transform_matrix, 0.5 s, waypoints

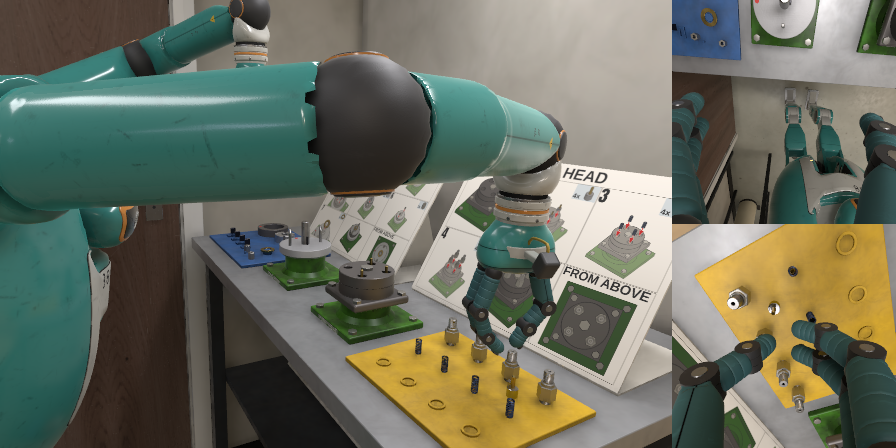R 569 -337 83, 0 2 -100, -93 37 1, 12, tips 0 -15 145, 12 14 147, -12 14 147. L 432 173 275, 0 0 -100, 0 -100 0, 126, tips 0 75 145, 12 -74 147, -12 -74 147. Base. Camera 109 -726 355, 48 85 -23, 87 -49 2
right matrix: -0.367 -0.930 -0.004 0.569 -0.930 0.367 0.017 -0.337 -0.015 0.010 -1.000 0.083; gripper: 0.012; thumb: 0.000 -0.015 0.145; index: 0.012 0.014 0.147; middle: -0.012 0.014 0.147
left matrix: 1.000 0.002 0.000 0.432 0.002 -1.000 0.003 0.173 0.000 -0.003 -1.000 0.275; gripper: 0.126; thumb: 0.000 0.075 0.145; index: 0.012 -0.074 0.147; middle: -0.012 -0.074 0.147
base: 0.000 0.000 0.000

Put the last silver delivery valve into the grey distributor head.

right matrix: -0.293 -0.956 0.004 0.572 -0.956 0.293 0.015 -0.350 -0.015 0.001 -1.000 0.072
